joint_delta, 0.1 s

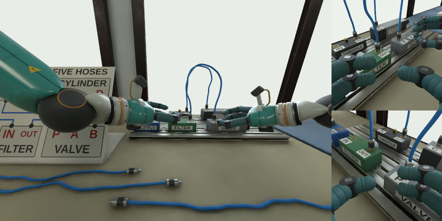R joints 86 76 -104 106 -75 -21 -115, 582 -189 91, 70 63 -33, 69 -71 12, 25, tips 0 -22 130, 12 20 131, -12 20 131. L joints 103 53 -117 117 -39 -45 -137, 529 -8 127, 66 -72 -23, -74 -67 -4, 25, tips 0 21 129, 12 -20 131, -12 -20 131. Torso joints 460. Base. Camera 200 2 232, 96 2 -28, 2 -100 0

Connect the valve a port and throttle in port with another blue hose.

R538505486517527565481499t500500501i500500500m500500500 L555590462554446632534501t500501500i500500500m500500500 T499 B500500500
